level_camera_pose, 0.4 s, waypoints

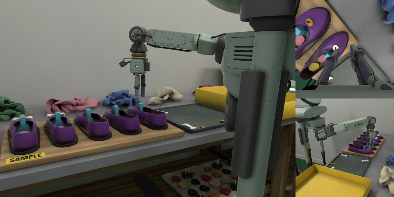R -37 192 1009, 0 100 0, 24 0 97, 31. Base. Camera 1131, 0 21 98, 100 -1 0
R491548502500600500524500597031 B500500500

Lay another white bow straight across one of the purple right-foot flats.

R516558516500600500547500588031
